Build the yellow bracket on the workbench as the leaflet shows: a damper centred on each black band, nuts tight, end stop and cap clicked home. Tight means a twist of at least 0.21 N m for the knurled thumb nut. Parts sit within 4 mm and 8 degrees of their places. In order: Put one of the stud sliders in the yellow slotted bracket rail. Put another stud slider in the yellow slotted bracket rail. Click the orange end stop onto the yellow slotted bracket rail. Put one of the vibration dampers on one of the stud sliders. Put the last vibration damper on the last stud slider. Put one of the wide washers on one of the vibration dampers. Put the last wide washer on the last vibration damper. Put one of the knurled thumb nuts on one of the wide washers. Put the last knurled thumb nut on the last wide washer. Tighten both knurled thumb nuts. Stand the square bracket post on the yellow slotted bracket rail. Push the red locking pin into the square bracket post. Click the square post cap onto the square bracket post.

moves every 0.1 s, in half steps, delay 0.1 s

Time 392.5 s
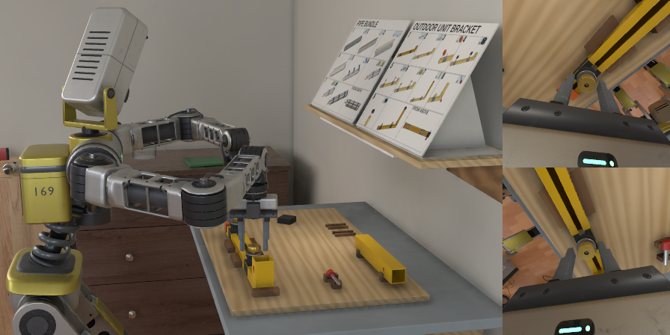C512 R500639665500600500600500507043e475592598 L489639730500600499431499428043e454584793

R500498500500394500500 L500498500502392501500
R500498500500394500500 L500498500500392500500
R500502500499392502500 L500502500500392500500
R500500500499392502500 L500500500500392500500
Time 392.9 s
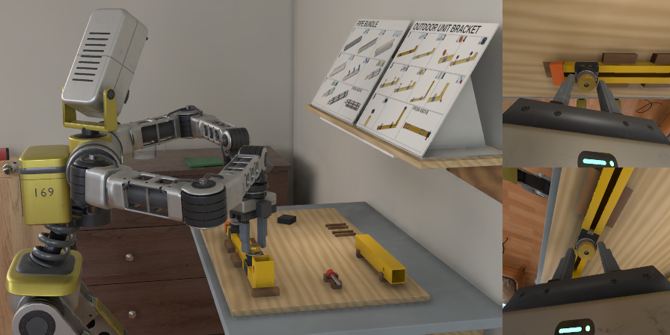C512 R500639665500600500564500577043e475592598 L489639730500600500504500400043e454582792

R500500500500392500500 L500500500500394500500
R500500500500400500500 L500500500500400500500
R500500500500438500500 L500500500500436500500
R500500500500476500500
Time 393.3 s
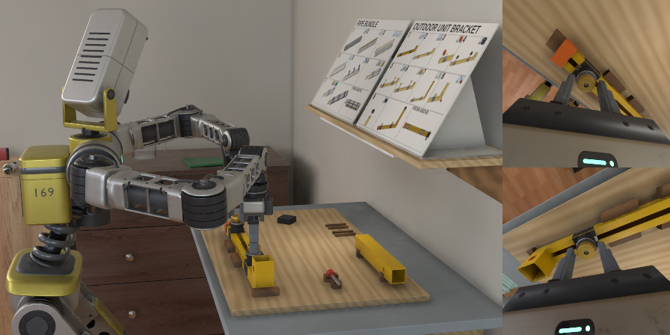C512 R500639665500600500495500600043e475593598 L489639730500600500571500430043e454581793

hold
hold
R500500500500546500460e499492497 L500500500500544500460
R500500500500592500460 L500500500500590500460
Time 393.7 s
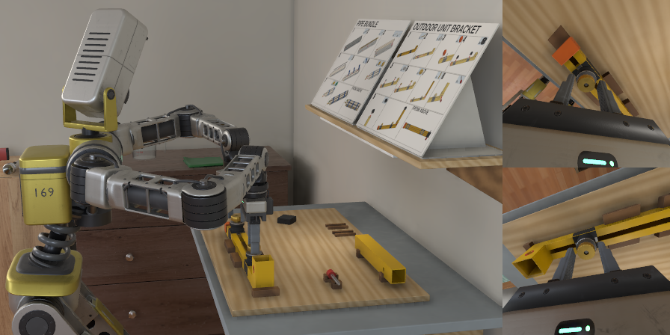C512 R500639665500600500494500600043e475593598 L489639730500600500571500429043e454581793

R500500500500608500465 L500500500500608500460
R500500500500606500500 L500500500500608500490
R500500500500606500500 L500500500500608500490
R500500500500608500500 L500500500500608500490
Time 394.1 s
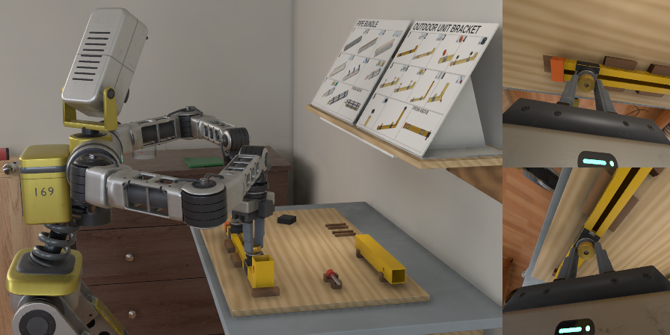C512 R500639665500600500567500575031e475592598 L489638730500600500500500400031e454582793

R500500500500608500500 L500500500500608500500
R500500500498608499500 L500500500498608499500e501502498
R500500500498608499500e502492501 L500500500498608499500
R500500500500608500500 L500500500500608500500e500500500
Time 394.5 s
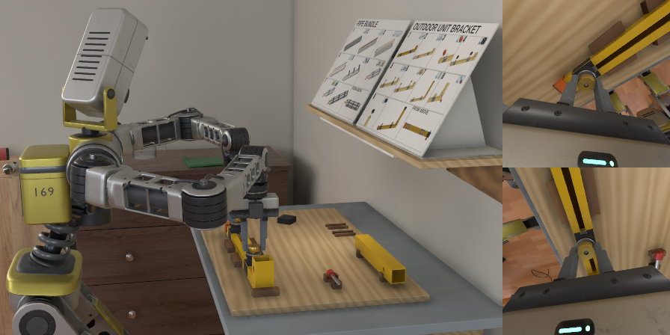C512 R500639665500600500600500503031e475593598 L489638729500600500428499431031e454584793

R500500500500608500500 L500500500500608500500
R500500500501608498500 L500500500500608500500
R500500500500608500500 L500500500498606499500
R500500500500608500500 L500500500500608500500
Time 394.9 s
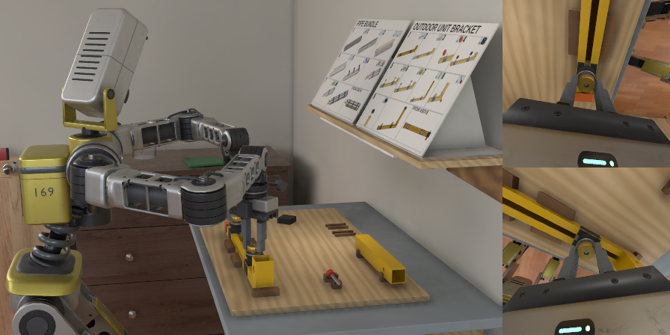C512 R500639665500600500572500430031e475591598 L489638730500600500400500505031e454584793

R500500500498608499500 L500500500500608500500
R500500500498608499500 L502500501498608499500
R500500500498608499500 L502500501500608500500
R499500502498608499500 L503500499500608500500e500496500
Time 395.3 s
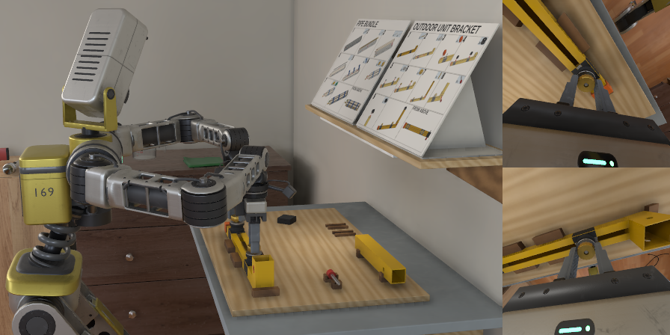C512 R500639665500600500499500400031e475592598 L489639730500600500434500575031e454586793

R499500502498608499500 L503500499498608499500
R499500502500608500500 L503500499498608499500
R499500502500608500500 L503500499498608499500
R499500502500608500500 L503500499498608499500
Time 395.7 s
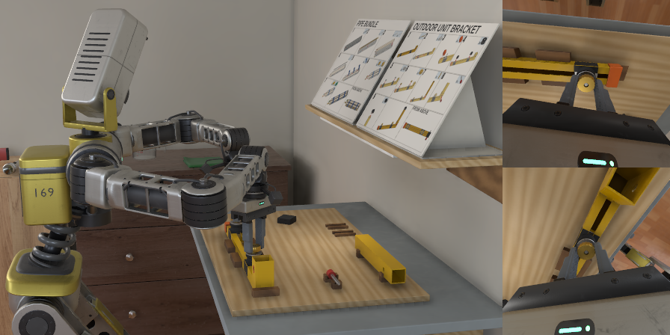C512 R500639665500600500427500432031e475592598 L489639730499600500508500600031e454586793

R499500502500608500500 L503500499498608499500
R500500500500602500500e499494497 L500500500500602500500
R500500500500564500500 L498500499500566500500
L498500499498528499500
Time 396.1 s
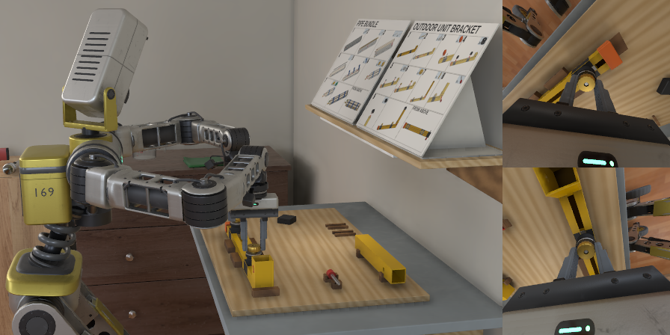C512 R500639665500600500400500497031e475592598 L489638730500600500573500569032e454587792

R500500500500508500500
hold
hold
R501500498500502500512 L498500499499502502512
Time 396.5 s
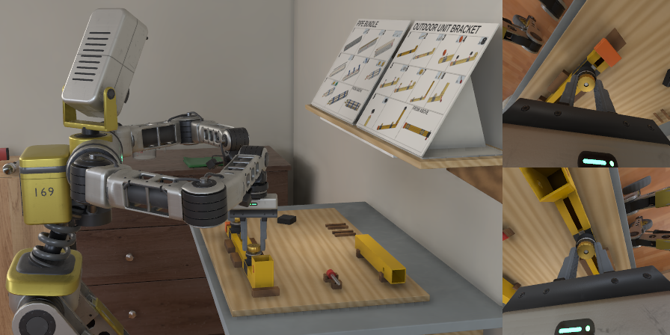C512 R500639665500600500400500502031e475592598 L489638730500600500576500565031e454587793

hold
hold
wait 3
L502500501
L503500499500492500500
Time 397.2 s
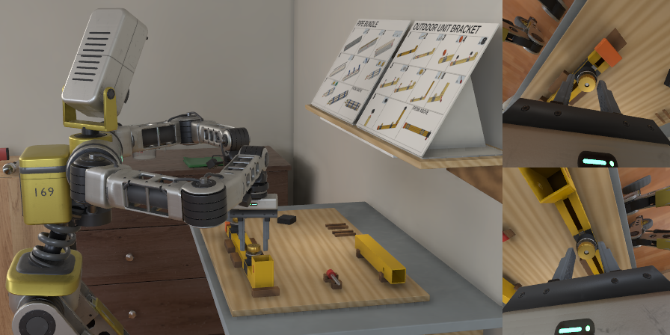C512 R500639665500600500400500503043e475592598 L489638729499600499577501564043e454587793

L503500499500460500500
L500500500502428501500
L500500500502412501500
L500500500500408500500e501494498
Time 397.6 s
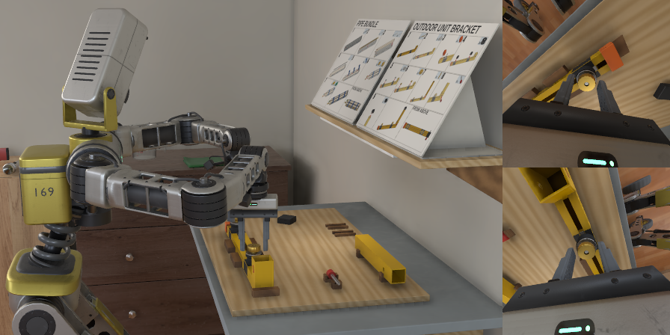C512 R500639665500600500400500503043e475592598 L489639729499600500556501583043e454587792

L500500500500408500500
L499500502500420500460
L500502500500484500460
L500500500500554500460
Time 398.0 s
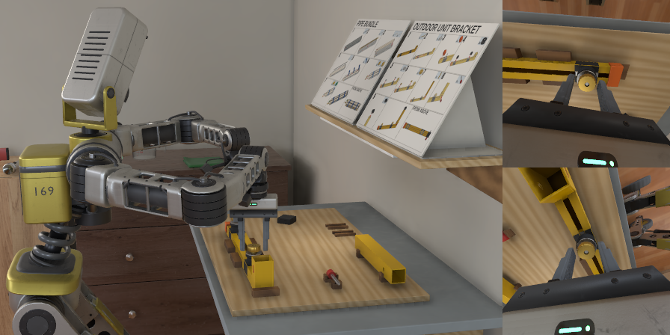C512 R500639665500600500400500503043e475592598 L489638729500600499494501600043e454586793

L499500497500588500490
L501500498498596499490
L500500500498596499490
L500500500498590499500e497496501
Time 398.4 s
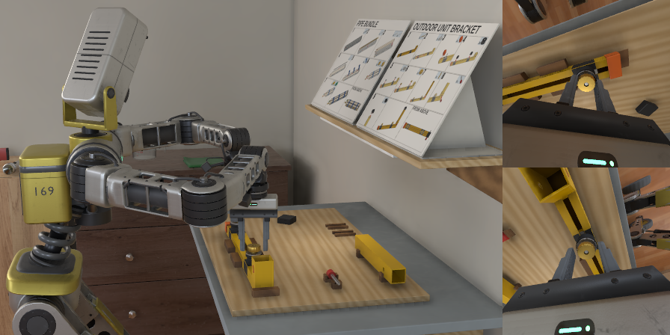C512 R500639665500600500400500503043e475592598 L489639730499600500544500590031e454587792

Re500500500 L500500500500558500500
L500500500499524502500
hold
hold
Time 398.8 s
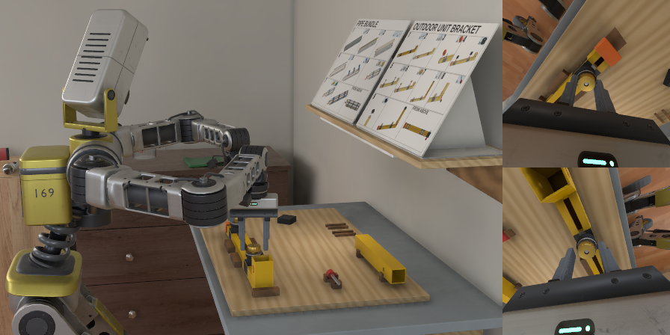C512 R500638665500600500400500503043e475591598 L489639729500600500577500564031e454586792

L500500500500500500512
hold
hold
hold
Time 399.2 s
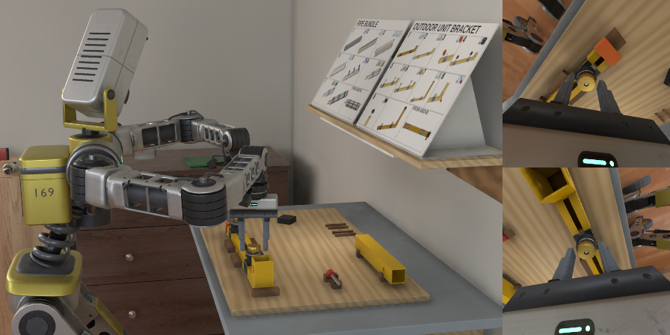C512 R500639665500600500400500503043e475592598 L489639729500600500577500564043e454586792

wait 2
L497500501500454500500
L497500501500410500500
L499500502500392500500
L500500500500390500500
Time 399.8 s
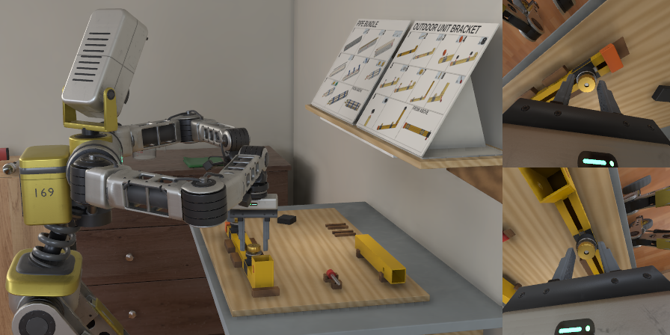C512 R500639665500600500400500503043e475592598 L489639730500600500553501585043e454586793

L500500500500392500500
L500500500500400500500
L500500500500438500500
L500500500499478502500
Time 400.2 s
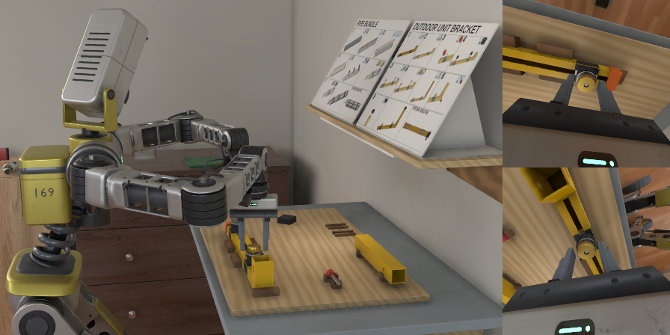C512 R500639665500600500400500503043e475592598 L489639730500600500476500597043e454586793

hold
L500500500500500500460
L500500500500500500460
L500500500500500500462
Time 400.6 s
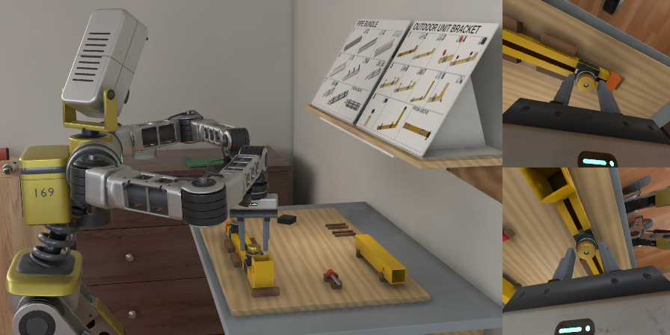C512 R500639665500600500400500503043e475592598 L489639730500600499467501594038e454586793

hold
L500500500500508500500
L500500500500544500500
L500500500500586500500
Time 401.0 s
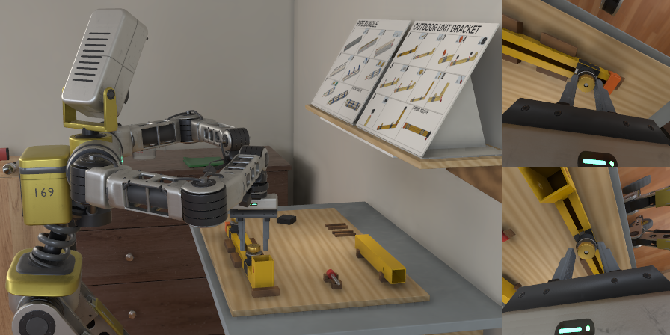C512 R500639665500600500400500503043e475592598 L489639730499600499468501595031e454586793

L500500500500608500500
L500500500498610499500
L500500500498612499500
L501500498498606499500
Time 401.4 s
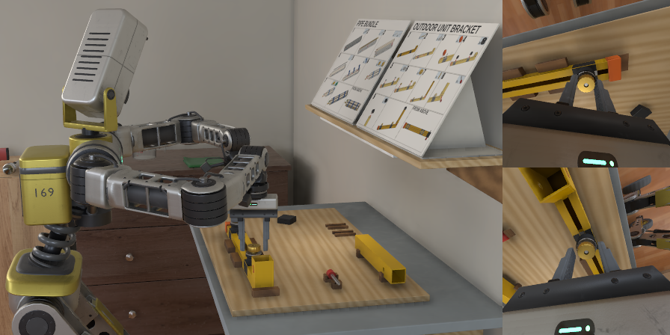C512 R500639665500600500400500503043e475592598 L489639730499600500536500593032e454587793

L499500497498568499500
L498500499
hold
hold
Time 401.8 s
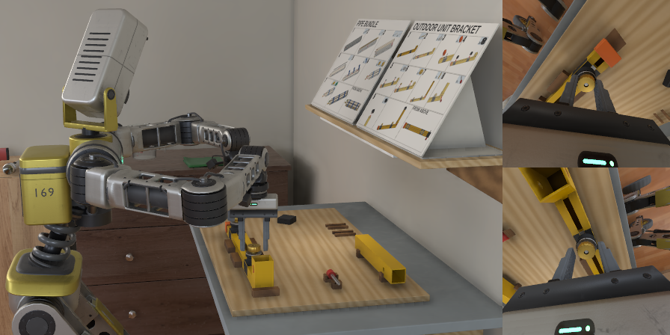C512 R500639665500600500400500503043e475592598 L489639730500600500577500564031e454587793

L498500499500502500512
hold
hold
hold
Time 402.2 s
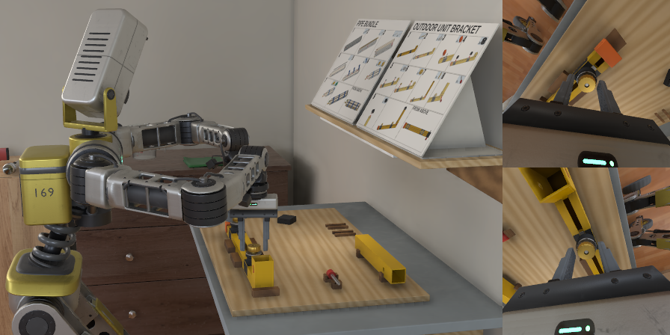C512 R500639665500600500400500503043e475592598 L489639730500600500577500564043e454587793

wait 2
R500484500 L502484501e502486496
R500468500 L502468501e502478496
R500462500 L500464500e498478499
R499470502 L498470499
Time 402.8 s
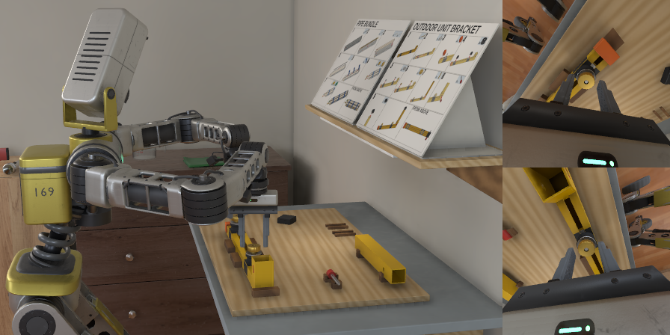C512 R500635665500600500400500503043e475590598 L489635730500600500577500564043e454585793

R500484500 L500482500
R500492500
hold
hold
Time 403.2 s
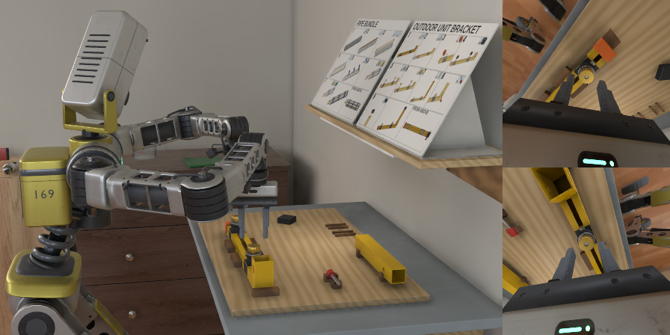C512 R500631665500600500400500503043e476589599 L489631730500600500577500564043e454583792

B504500505
B516500519
B530501537
R505504504 L503502503499500502500 B540502549
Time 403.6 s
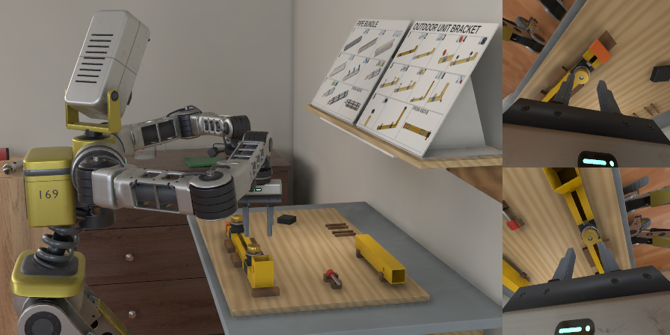C512 R504631670500600500400500499043e480589601 L491631734500600500575500566043e454583794

B541502551
L499500502 B534501542
B520500524
hold
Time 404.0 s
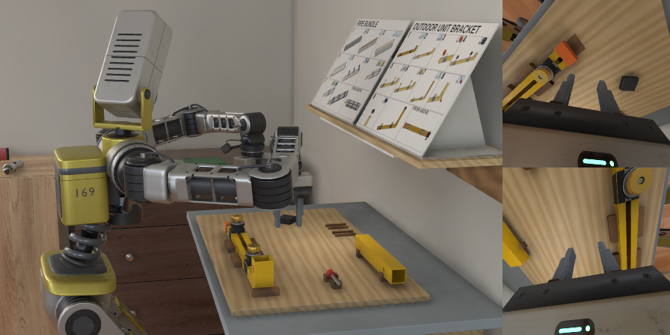C512 R523631690500600500401500486043e508589619 L501631751499600499565501576043e455583806

R497498497 L498498495
hold
hold
hold
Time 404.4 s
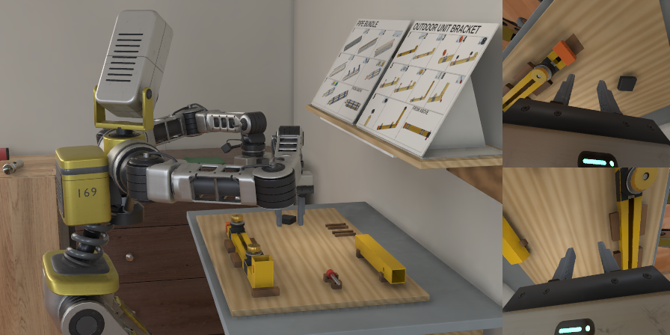C512 R522631690500600500401500486043e511589620 L501631751500600499565501576043e455583807

hold
R513502491492500499503
R526504481481500498505e506482520
R538504473471498496500e507468523
R545504468466498493504e508460532
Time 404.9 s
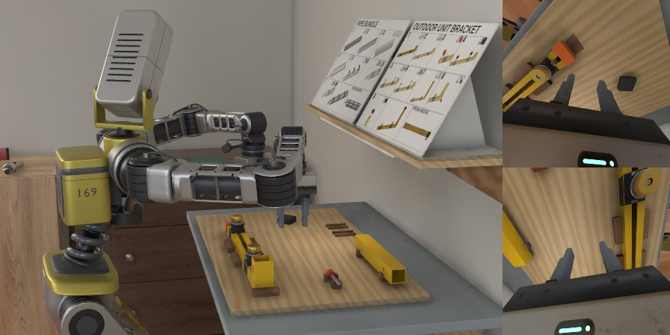C512 R525632688501600493401500486048e511587622 L501631751500600499565501576043e455583807

R549504465464498492500e507456538
R551504464463498494504e505456542
R551502464463500494500e504456546
R551502466464500492503e503464547
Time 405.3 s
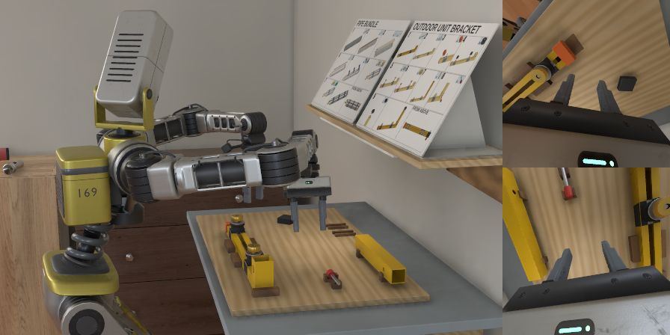C512 R536633680505594467401500484056e513578629 L501631751500600499565501576043e455583807

R551502466464498492500e501466551
R555502466463498494503e500470559
R571504473466498493500e503492565
R589510483472498494500
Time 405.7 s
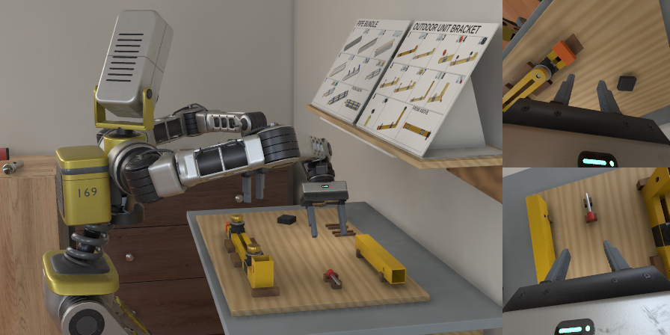C512 R547633673509581443401499483062e513571641 L501631751500600500565501576043e455583807

R594514496484498497500
R591516508492500499500
R576514512
R557512510501498498500
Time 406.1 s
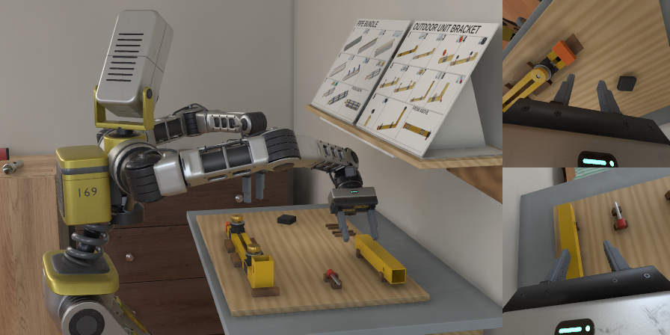C512 R567635671511572431401499483062e514578657 L501631751500600500565501576043e455583807

R532508506
R512506503
hold
hold
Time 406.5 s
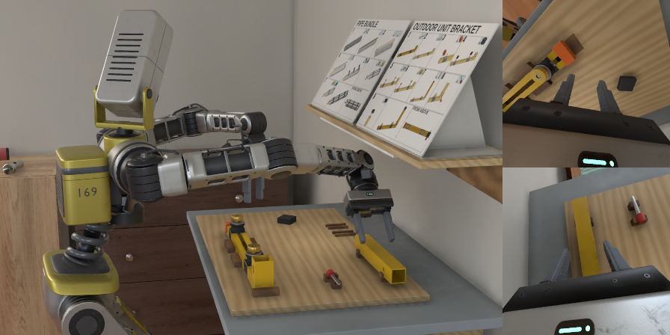C512 R575637672512572431401500483062e513583665 L501631751500600499565501576043e455583807

hold
hold
R502520495
R504540486500502500500
R503546484
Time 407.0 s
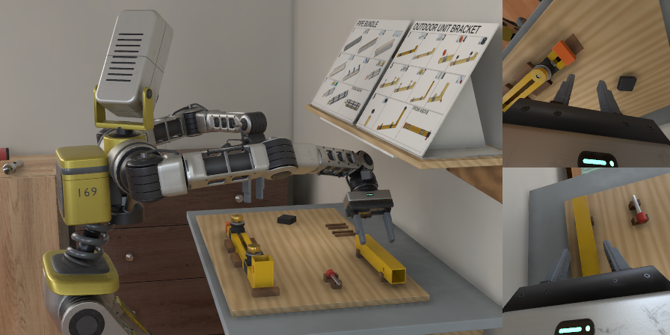C512 R575639672512572432402500482062e513584665 L501631751500600499565501576043e455583807

R502538486
R500522491
R499508497
hold
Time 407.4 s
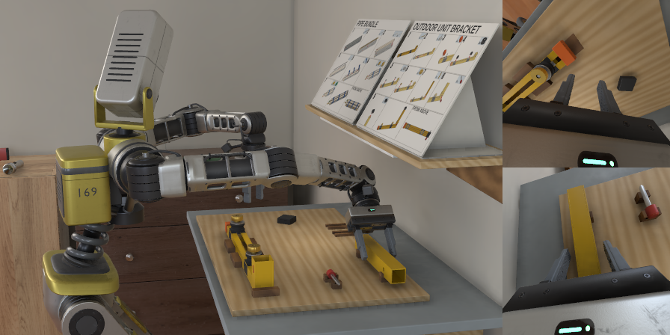C512 R575647669512572431401500483062e514588664 L501631751500600499565501576043e455583807

R500500500500500500460
R500500500500500500460
R500500500500500500460
R500500500500500500490
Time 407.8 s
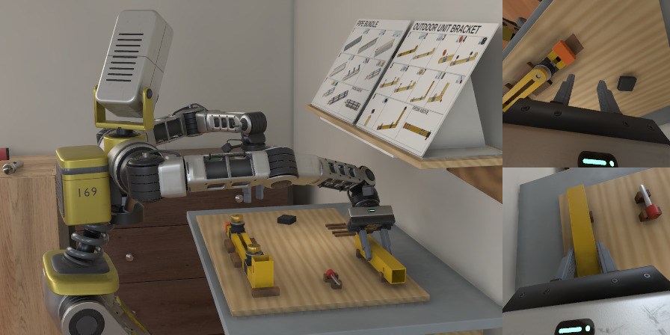C512 R575647669512572431401500483034e514588664 L501631751500600499565501576043e455583807

R500500500500500500490
R500500500500500500490
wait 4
R496480500
R486460498
R459456493
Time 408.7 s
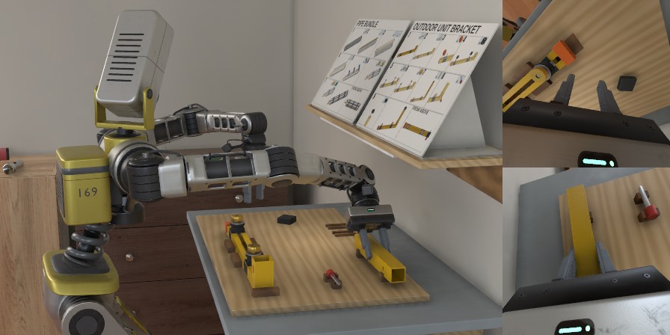C512 R575645669512572432401500483035e514588663 L501631751499600499565501576043e455583807

R428464489
R414466485504500502500
R408470480508502501500
R416466477519502502500e485454408
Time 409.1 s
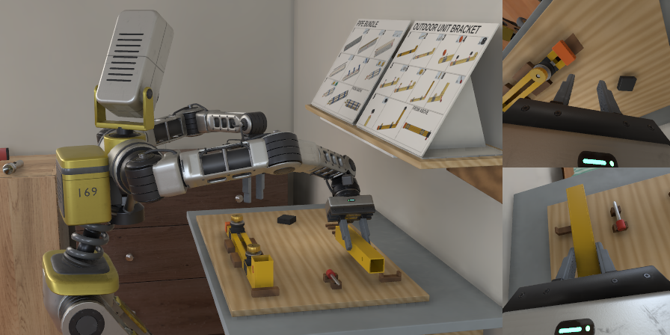C512 R560639667511574433401500483035e515577649 L501631751499600499565501576043e455583807

R431460478529502504500e477460404
R446458478534502507500e472474402
R457460478534500507500e469482409
R463460479534500507500
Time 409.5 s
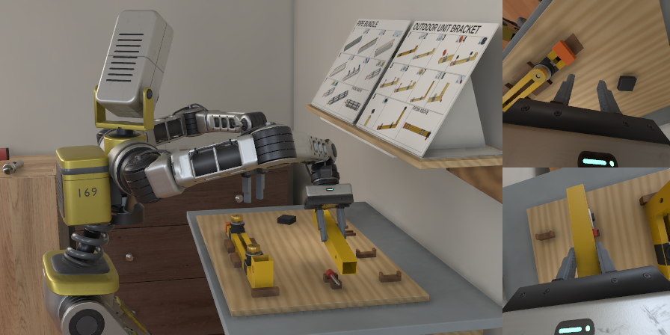C512 R546632662508587451401500484035e510569628 L501631751500600499565501576043e455583807

R463458481535500505500
R463458481535502505500
R463458481534502507500
R463458481534500507500
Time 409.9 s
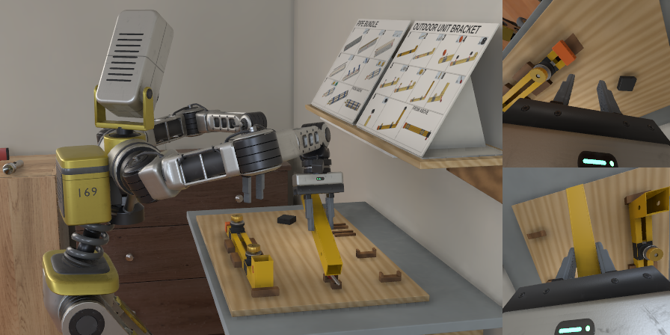C512 R538624657504597476401500484035e502569609 L501631751500600499565501576043e455583807

R463458481535500505500
R463458481535500505500
R463458481534500507500
R463456481534500507500
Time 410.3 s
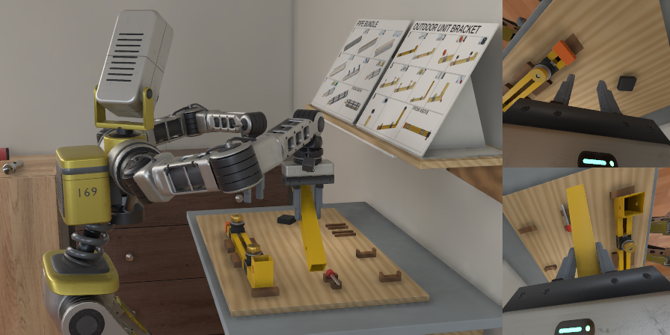C512 R529615653500600503401500484035e491573594 L501631751500600499565501576043e455583807

R463456481534500507500
R461456480534500507500
R463456481535500505500
R463456479535500505500
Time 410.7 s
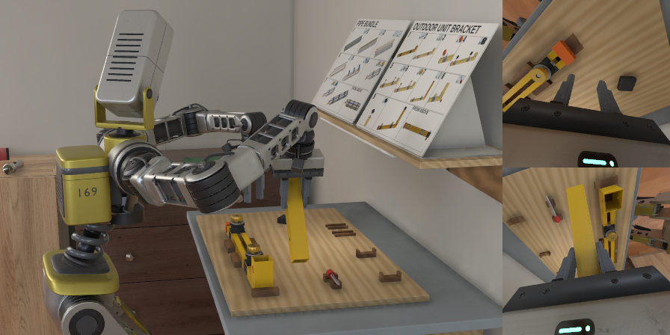C512 R521607648495596529401500484035e480580584 L501631751500600499565501576043e455583807

R462458478534500507500
R460464477534500507500
R458472477535500505500
R457480474535500505500
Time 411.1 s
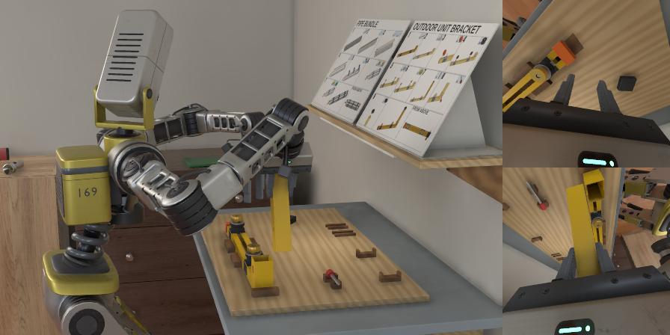C512 R513599644492585553401500484035e469588578 L501631751500600499565501576043e455583807

R457488474532500506500e447556487
R466504478524500504500
R480520486515500505500
R491518496507500503500
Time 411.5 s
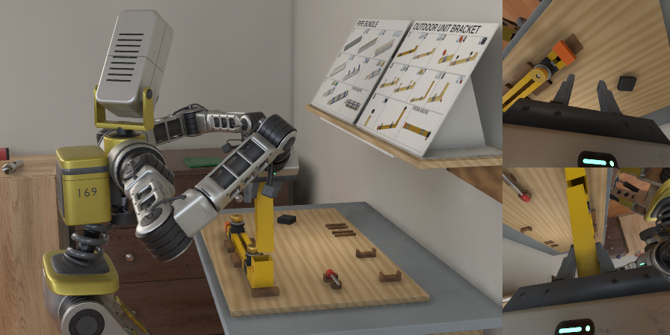C512 R504599639490571569401501484035e458600575 L501631751500600499565501576043e455583807

hold
hold
hold
hold
hold
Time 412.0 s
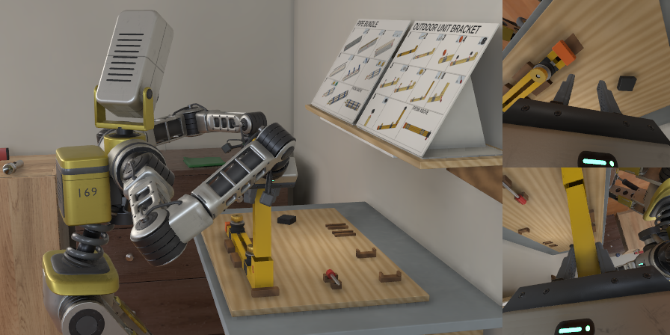C512 R504601638489570570401500484035e455602575 L501631751500600499565501576043e455583807

hold
R499500497
R498506495503500499500
hold
R500502500
R500504500
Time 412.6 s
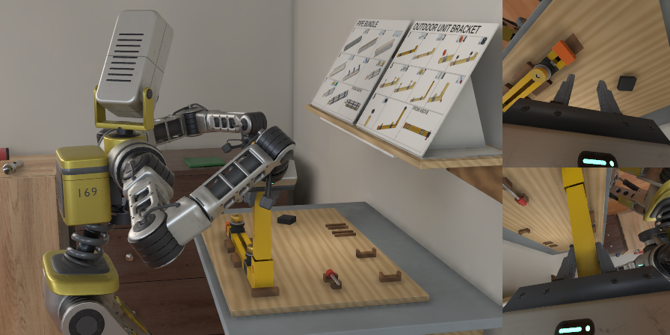C512 R504602638489570571401501484035e454603575 L501631751500600500565501576043e455583807

R500506500
R498506499
R500510500
hold
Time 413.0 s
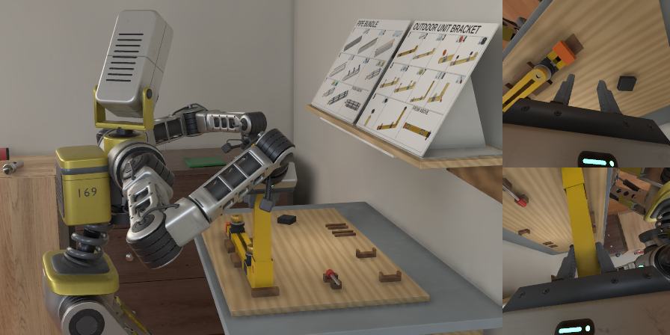C512 R504604638489569571401501484035e453603575 L501631751500600499565501576043e455583807

hold
hold
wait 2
R499494497
hold
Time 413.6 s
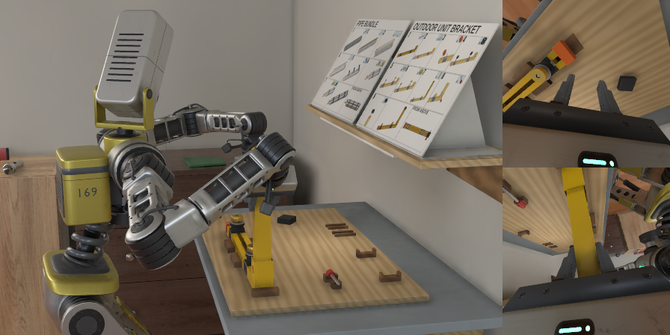C512 R504605638489569571401501484035e452603575 L501631751500600499565501576043e455583807

hold
hold
R499504497
R499520497
R499534497
